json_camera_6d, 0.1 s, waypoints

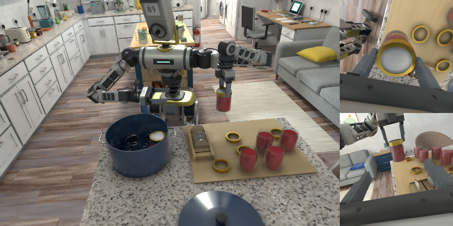R -21 -88 1158, 99 -2 -10, -7 52 -85, 104. L 262 -106 1127, 7 85 53, 16 51 -84, 72. Base. Camera 1664, -7 -85 -53
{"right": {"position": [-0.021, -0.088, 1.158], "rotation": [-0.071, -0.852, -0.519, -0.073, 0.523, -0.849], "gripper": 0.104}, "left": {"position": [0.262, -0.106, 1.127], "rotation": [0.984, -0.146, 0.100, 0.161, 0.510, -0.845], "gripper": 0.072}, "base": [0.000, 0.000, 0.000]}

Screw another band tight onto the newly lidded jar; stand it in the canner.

{"right": {"position": [0.071, -0.071, 1.118], "rotation": [-0.072, -0.848, -0.525, -0.070, 0.530, -0.845], "gripper": 0.104}, "left": {"position": [0.157, -0.119, 1.087], "rotation": [0.851, -0.323, 0.414, 0.521, 0.419, -0.744], "gripper": 0.062}, "base": [0.000, 0.000, 0.000]}
